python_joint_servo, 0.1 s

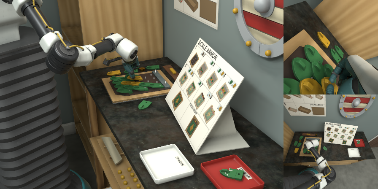R joints -14 52 108 76 -49 -62, 397 -361 43, 29 -6 -95, 48 87 10, 0, tips 17 36 106, 19 55 109, 7 44 66, -10 42 59, -21 41 53. Torso joints 456. Base. Camera -675 -1574 748, 61 66 -44, 72 -69 -4
arm.servo_j([-0.238, 0.909, 1.887, 1.330, -0.862, -1.081])
arm.gripper.move(0.000)
arm.move_thumb(0.017, 0.036, 0.106)
arm.move_index(0.019, 0.055, 0.109)
arm.move_middle(0.007, 0.044, 0.066)
arm.move_ring(-0.010, 0.042, 0.059)
arm.move_little(-0.021, 0.041, 0.053)
torso.move(0.456)
base.move(0.000, 0.000, 0.000)

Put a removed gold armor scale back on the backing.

arm.servo_j([-0.237, 0.903, 1.883, 1.327, -0.864, -1.086])
arm.move_thumb(0.018, 0.040, 0.105)
arm.move_index(0.019, 0.051, 0.107)
